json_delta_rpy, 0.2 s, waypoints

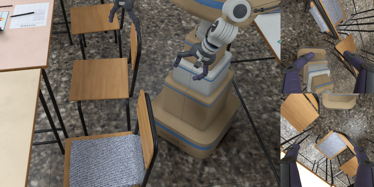R 485 -163 1062, 0 0 -100, 0 100 0, 126, tips 0 -74 146, 0 74 147. L 508 158 1006, 11 -40 -91, 20 -89 42, 70, tips 0 47 147, 0 -39 147. Camera 1250 523 1800, -52 -41 -75, -61 79 -1

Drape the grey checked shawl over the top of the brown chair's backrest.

{"right": {"position": {"x": 0.0, "y": -12.9, "z": 2.2}, "rotation": {"roll": -0.1, "pitch": 0.1, "yaw": 0.0}}, "left": {"position": {"x": 27.3, "y": -8.6, "z": -46.7}, "rotation": {"roll": -8.5, "pitch": -2.6, "yaw": 5.2}, "grip": 0.46, "thumb": {"thumb_x": 0.0, "thumb_y": -8.0, "thumb_z": 0.0}, "index": {"index_x": 0.0, "index_y": 4.6, "index_z": 0.0}}}
